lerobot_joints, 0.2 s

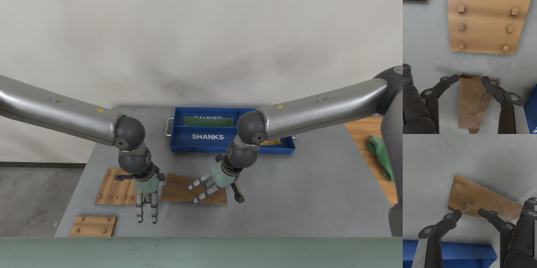R joints 88 30 -111 130 -62 -16 69, 336 -53 62, -2 21 -98, -43 88 20, 31, tips 0 -25 145, 23 101 131, 0 24 147, -23 98 133. L joints 95 36 -121 135 -66 -16 1, 323 167 53, -2 0 -100, 100 -5 -2, 41, tips 0 30 145, 23 -103 129, 0 -28 147, -23 -103 129. Torso joints 813. Base. Head 0 54. Camera 128 1 670, 58 0 -81, 0 -100 0
{"right_j1.pos": 88.0, "right_j2.pos": 30.4, "right_j3.pos": -110.6, "right_j4.pos": 129.9, "right_j5.pos": -61.5, "right_j6.pos": -15.5, "right_j7.pos": 68.7, "right_grip.pos": 25, "right_thumb_x.pos": 0.0, "right_thumb_y.pos": -25.1, "right_thumb_z.pos": 144.9, "right_index_x.pos": 23.0, "right_index_y.pos": 100.6, "right_index_z.pos": 131.0, "right_middle_x.pos": 0.0, "right_middle_y.pos": 23.5, "right_middle_z.pos": 146.5, "right_ring_x.pos": -23.0, "right_ring_y.pos": 98.3, "right_ring_z.pos": 133.0, "left_j1.pos": 95.2, "left_j2.pos": 36.1, "left_j3.pos": -121.4, "left_j4.pos": 135.1, "left_j5.pos": -66.5, "left_j6.pos": -15.8, "left_j7.pos": 1.4, "left_grip.pos": 32, "left_thumb_x.pos": 0.0, "left_thumb_y.pos": 30.4, "left_thumb_z.pos": 145.2, "left_index_x.pos": 23.0, "left_index_y.pos": -102.6, "left_index_z.pos": 128.9, "left_middle_x.pos": 0.0, "left_middle_y.pos": -28.2, "left_middle_z.pos": 147.2, "left_ring_x.pos": -23.0, "left_ring_y.pos": -102.6, "left_ring_z.pos": 129.2, "t1.pos": 813.1, "forward.pos": 0.0, "left.pos": 0.0, "turn_left.pos": 0.0, "pan.pos": 0.0, "tilt.pos": 54.4}

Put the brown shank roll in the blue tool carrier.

{"right_j1.pos": 88.9, "right_j2.pos": 28.3, "right_j3.pos": -110.9, "right_j4.pos": 129.6, "right_j5.pos": -62.9, "right_j6.pos": -15.2, "right_j7.pos": 62.6, "right_grip.pos": 26, "right_thumb_x.pos": 0.0, "right_thumb_y.pos": -25.6, "right_thumb_z.pos": 144.9, "right_index_x.pos": 23.0, "right_index_y.pos": 102.9, "right_index_z.pos": 128.8, "right_middle_x.pos": 0.0, "right_middle_y.pos": 24.7, "right_middle_z.pos": 146.5, "right_ring_x.pos": -23.0, "right_ring_y.pos": 102.8, "right_ring_z.pos": 128.5, "left_j1.pos": 95.2, "left_j2.pos": 36.2, "left_j3.pos": -121.4, "left_j4.pos": 135.1, "left_j5.pos": -66.5, "left_j6.pos": -15.8, "left_j7.pos": 1.4, "left_grip.pos": 33, "left_thumb_x.pos": 0.0, "left_thumb_y.pos": 29.8, "left_thumb_z.pos": 145.2, "left_index_x.pos": 23.0, "left_index_y.pos": -102.9, "left_index_z.pos": 128.6, "left_middle_x.pos": 0.0, "left_middle_y.pos": -28.3, "left_middle_z.pos": 147.1, "left_ring_x.pos": -23.0, "left_ring_y.pos": -102.5, "left_ring_z.pos": 129.3, "t1.pos": 813.1, "forward.pos": 0.0, "left.pos": 0.0, "turn_left.pos": 0.0, "pan.pos": -0.2, "tilt.pos": 54.4}
